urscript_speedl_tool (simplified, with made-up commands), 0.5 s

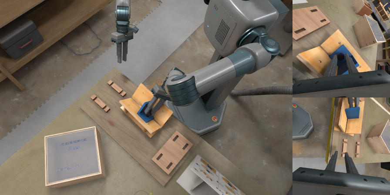R -124 1069 754, -6 87 -49, -64 -41 -64, 29. L 38 1153 461, -51 71 -49, -80 -60 -4, 34. Base. Camera 1254, 1 90 43, 100 -2 0

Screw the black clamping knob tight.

right: speedl(in_tool([0.001, 0.001, 0.000, 0.00, 0.00, 0.00]), a=5)
right: rq_move(196)
left: speedl(in_tool([0.001, 0.000, -0.019, 0.00, -0.01, -2.23]), a=5)
left: rq_move(188)
set_base([0.000, 0.000, 0.000])
